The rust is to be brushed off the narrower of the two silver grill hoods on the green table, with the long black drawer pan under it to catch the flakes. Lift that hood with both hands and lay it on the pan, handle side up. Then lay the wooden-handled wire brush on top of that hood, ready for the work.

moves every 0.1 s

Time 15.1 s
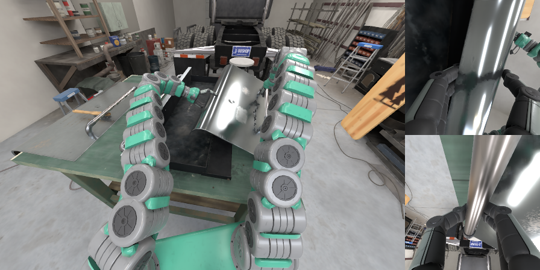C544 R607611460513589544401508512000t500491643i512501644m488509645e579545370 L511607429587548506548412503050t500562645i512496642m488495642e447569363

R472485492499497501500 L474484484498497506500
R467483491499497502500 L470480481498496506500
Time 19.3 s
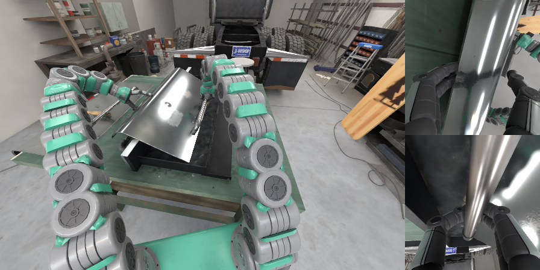C544 R507622465496590543400495501000t500492642i512498643m488504644e523547374 L416607424578561515560421510084t500574644i512471645m488474644e379564354

Rm500489495 Lt500501501
Rt500517491 Lt500502500i500503501
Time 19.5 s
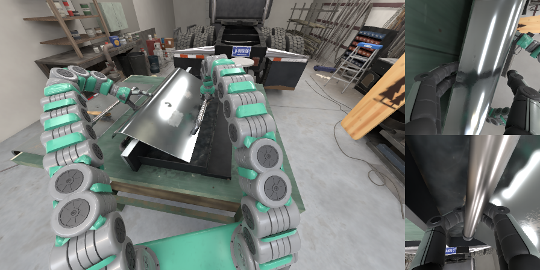C544 R507622465496590543400495501000t500492642i512498643m488503644e523547374 L416607424578561515560421510084t500574644i512472646m488473646e379564354

Lt500504500m500501501
Ri500490495 L499500500500499500500
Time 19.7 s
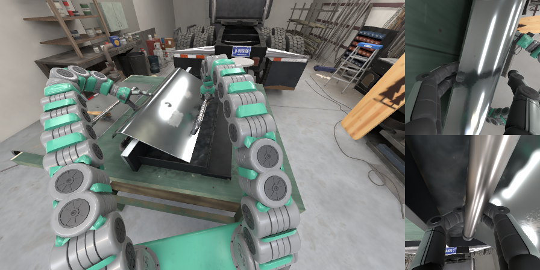C544 R507622465496590543400495501000t500492642i512498643m488503644e523547374 L416607424578561515560421510085t500576644i512473646m488473646e379564354

L491500501501497503500t500505499
R498499500 L482499503501495507500t500507496
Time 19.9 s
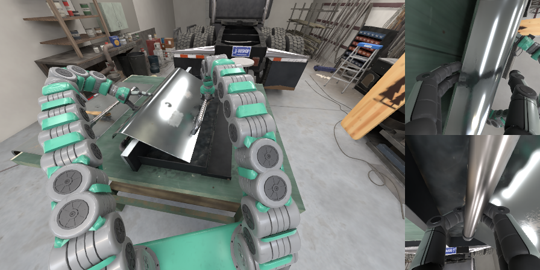C544 R507622465496590543400495501000t500492642i512498643m488503644e523547374 L413607424575563517562423512088t500579644i512474646m488474646e379563353

R502498499500500499500t500518491 L474496504502493511500t500509495
R506498498500500498500 L471492505502491513500t500508496
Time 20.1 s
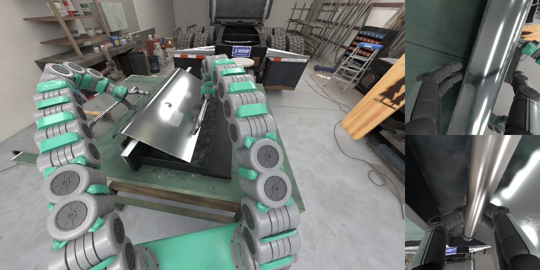C544 R508622465497590543400496501000t500493642i512498643m488503645e523547374 L407606425569569522568428514094t500585641i512474646m488474646e379560351

R510498498500500497500i500489494m500489495 L473483504501488514500t500504498
R512497497499500497500i500488493m500488494 L480477504500487513500t500503498
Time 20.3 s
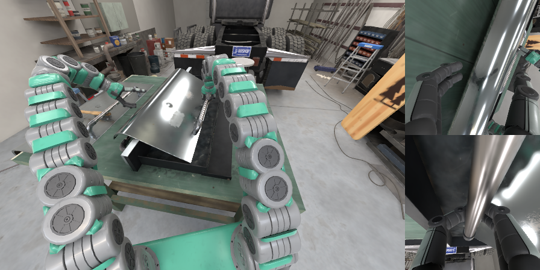C544 R510623464499590543400498501000t500494642i512499644m488504645e523547374 L402602426559575528573435520097t500588639i512474646m488474647e380555349

R513497497499500497500i500487493m500487494 L482475502499486512500t500501499
R512496498500500497500 L479476501499485512500t500502499
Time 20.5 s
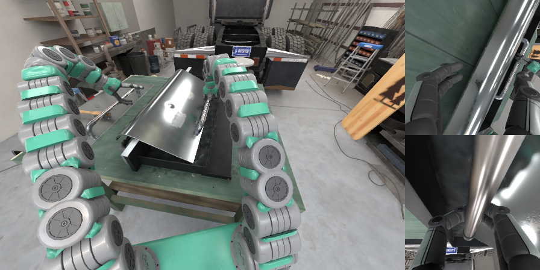C544 R513623464501591542400500501000t500494642i512499644m488504645e524547373 L397597427550580533576441529098t500589638i512474646m488474647e383548346

R511498498500500497500 L475482500498484511500
R509498498500500497500i500486493 L472491499497483508500
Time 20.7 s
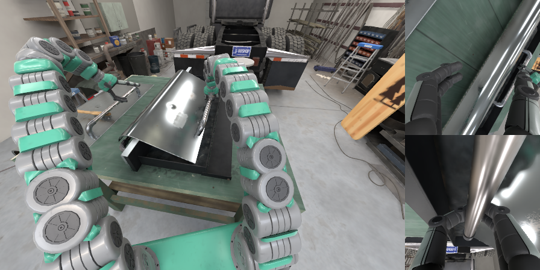C544 R514623464502591542400502501000t500494642i512499644m488504645e525546373 L393594427542583536576446536099t500590638i512474646m488474647e386543343

L468497497497482506500t500499500
R503498499 L465500496498482505500t500499501
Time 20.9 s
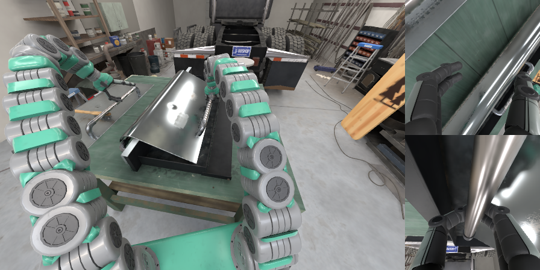C544 R516623463503591542400503501000t500494642i512499644m488504645e525546373 L386594427533586539573450547099t500589638i512474646m488474647e386541341

L463503496497482505500
L462506496497482504500
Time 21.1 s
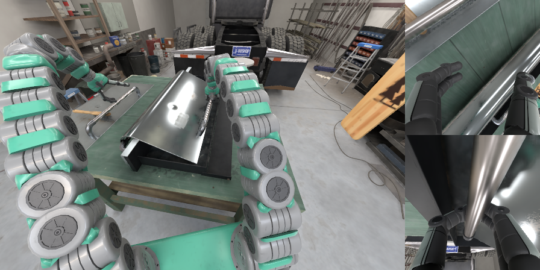C544 R516623463503591542400503501000t500494642i512499644m488503645e525546373 L376594426523588541566455560098t500589639i512474646m488474647e386539340

L462506497497482504500
Rt500517491i500486492 L461506496497482504500t500499500
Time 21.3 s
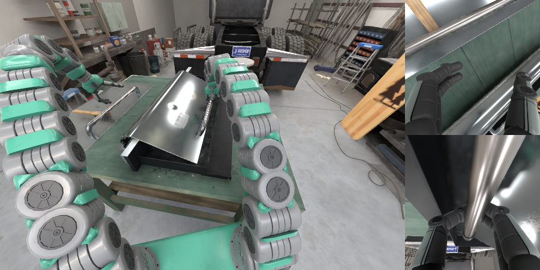C544 R516623463503591542400503501000t500494642i512498644m488503645e525546373 L368596425516589542559458569098t500589639i512474646m488474647e384540339

L462506496497482503500
L462506496497482503500
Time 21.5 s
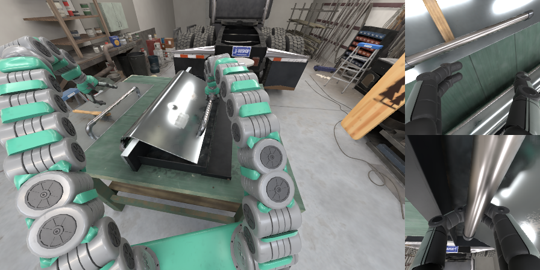C544 R516623463503591542400503501000t500494643i512498644m488503645e525546373 L359597424509591541550460577097t500588639i512474646m488474647e383541339

L463506497497482504500t500501499
L464505497497483504500t500502499
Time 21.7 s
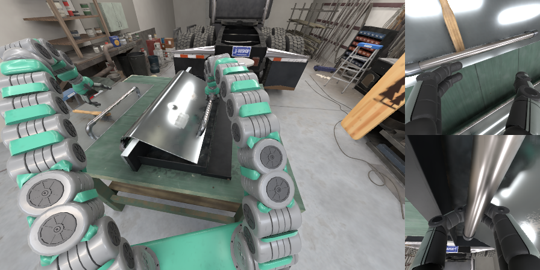C544 R516623463503591542400503501000t500494643i512498644m488503645e525546373 L351598423501592540540463584097t500588639i512474646m488474647e381543340

L467505497497484503500
L470506497497486503500
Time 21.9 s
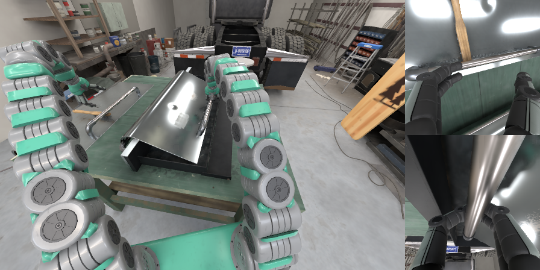C544 R516623463503591542400503501000t500494643i512498644m488503645e525546373 L344600423495593537531466589099t500590638i512474646m488474647e379546342

L474503498498488503500
L479503498498490502500
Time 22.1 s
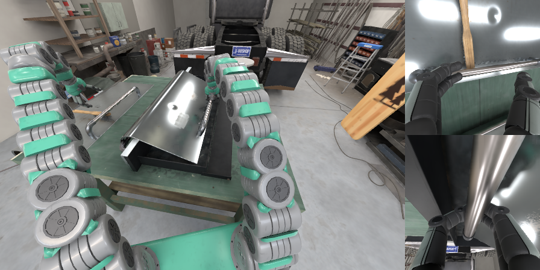C544 R516623463503591542400503501000t500494643i512498644m488503645e525546373 L339600422490593535525468591099t500590638i512474646m488474647e377550344

L483503499499492502500
L487503498499494502500
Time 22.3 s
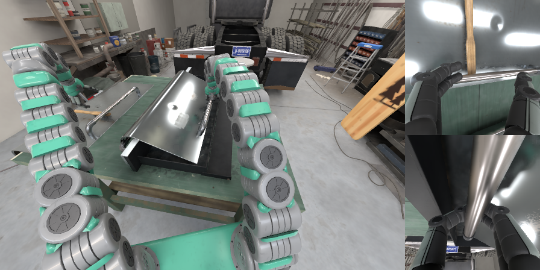C544 R516623463503591542400503501000t500494643i512498644m488503645e525546373 L336601422488593534521468593099t500590638i512474646m488474647e375554346

L493502498499496501500
Ri500486492
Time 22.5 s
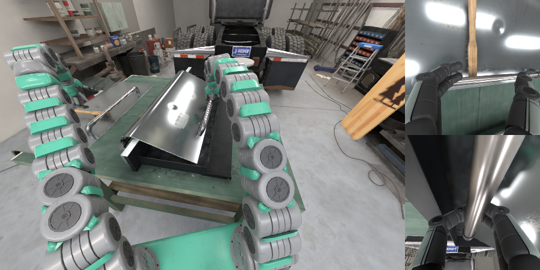C544 R516623463503591542400503501000t500494643i512498644m488503645e525546373 L334601421486593533518469594099t500590638i512474646m488474647e375556347

Rt500518490
hold
hold
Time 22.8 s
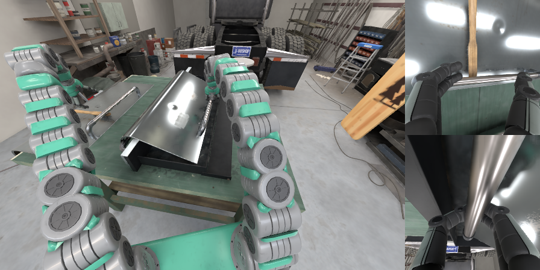C544 R516623463503591542400503501000t500494643i512498644m488503645e525546373 L334601421486593533518469594099t500590638i512474646m488474647e375556347

hold
R500497499
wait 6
Rt500517490
R500500500t500512493i500490494m500491496 L500501501t500482507i500496500m500496500
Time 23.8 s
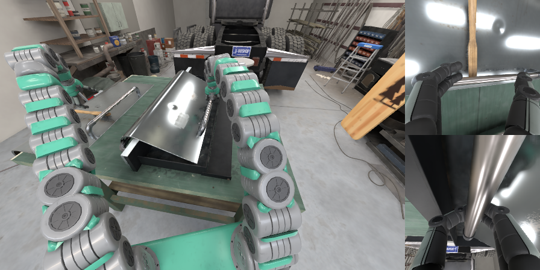C544 R516623463503591542400503501000t500494643i512498644m488503645e525546373 L334601421486593533518469594099t500590638i512474646m488474647e375556347

Rt500503498i500498499m500497499 L500505504500500502500t500476507e501496497
Rt500498500i500502500m500501500 L499512506500500505500t500476506e505487493
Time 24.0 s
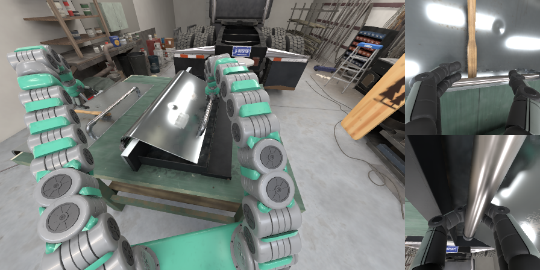C544 R517623463503591542400503501000t500493643i512499644m488504645e525546373 L334602423484593534518469593084t500572645i512471646m488471647e375556348

Rt500497500i500503500m500502500 L498515506501500506500t500483502
Rt500497500i500503500m500502500 L498523509501500507500t500485500
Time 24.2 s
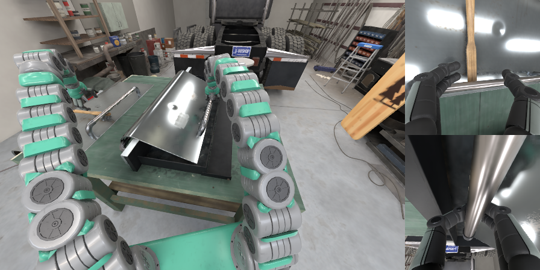C544 R516623463503590542400503501000t500491643i512501644m488505646e525546373 L334606424480592534520470593075t500563646i512470646m488470647e377554346

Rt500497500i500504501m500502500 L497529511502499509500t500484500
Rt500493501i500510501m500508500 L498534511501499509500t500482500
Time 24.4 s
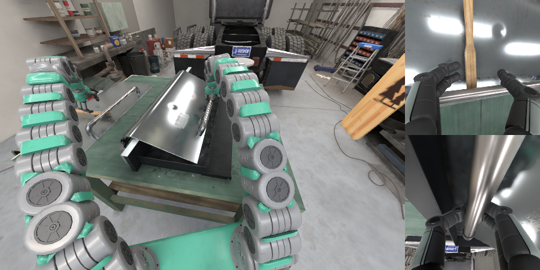C544 R516623463503590542400503501000t500489643i512503644m488507646e525546373 L333613427474590534521471593066t500553645i512470646m488470647e380553347

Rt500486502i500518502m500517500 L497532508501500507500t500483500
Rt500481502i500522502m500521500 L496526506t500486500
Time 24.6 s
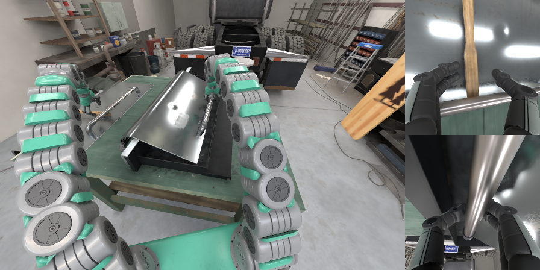C544 R516623463503590542400503501015t500482644i512512645m488515646e525546373 L332620428470589535522471593055t500542646i512470646m488470647e382555348

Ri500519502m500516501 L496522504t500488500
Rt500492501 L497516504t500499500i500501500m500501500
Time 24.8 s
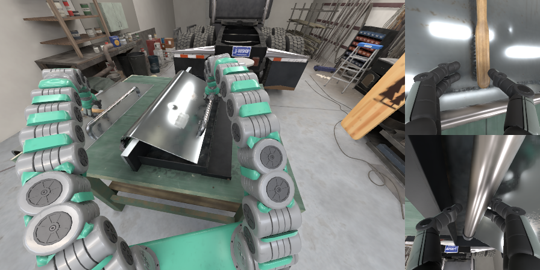C544 R516623463503591542400503501037t500471645i512524647m488526646e525546373 L331624429470589535522471593049t500536646i512470646m488470647e382557349

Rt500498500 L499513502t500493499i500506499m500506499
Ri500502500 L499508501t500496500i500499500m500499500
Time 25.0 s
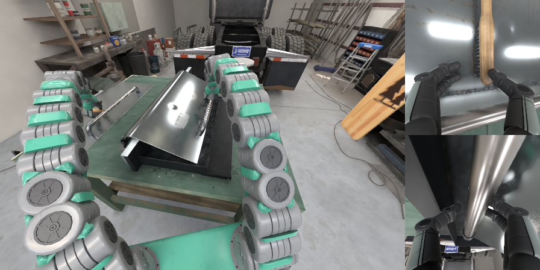C544 R516623463503591542400503501040t500471645i512527647m488527647e525546373 L331625430470588536523470593047t500536645i512472646m488472646e382558349

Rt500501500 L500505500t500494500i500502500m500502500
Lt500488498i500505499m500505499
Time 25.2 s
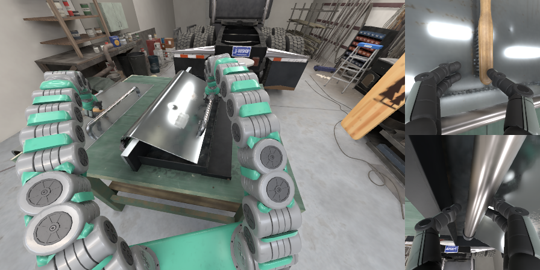C544 R516623463503591542400503501039t500471645i512527647m488527647e525546373 L331625430470588536523470593047t500535645i512472646m488472646e382558349

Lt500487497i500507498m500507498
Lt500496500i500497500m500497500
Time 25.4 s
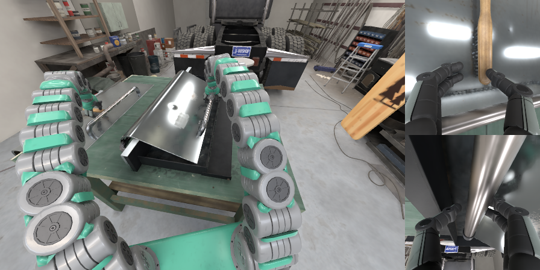C544 R516623463503591542400503501039t500471645i512527647m488527647e525546373 L331625430470588536522469593039t500532645i512477645m488477645e382558349

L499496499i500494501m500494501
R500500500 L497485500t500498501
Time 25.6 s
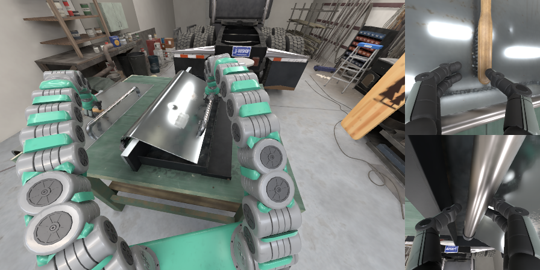C544 R516623463503591542400503501039t500471645i512527647m488527647e525546373 L331623430470588536522470593043t500532645i512472646m488472646e382558349

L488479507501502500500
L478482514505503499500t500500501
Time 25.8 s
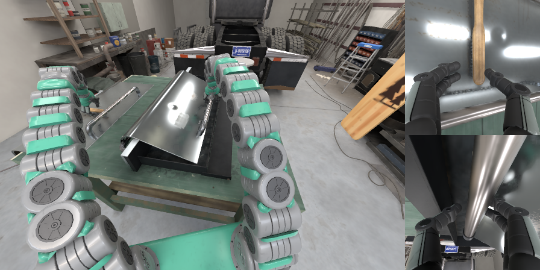C544 R517623463503591542400503501039t500471645i512528647m488527647e525546373 L328619432471588538524469592044t500531645i512470646m488470646e380559350

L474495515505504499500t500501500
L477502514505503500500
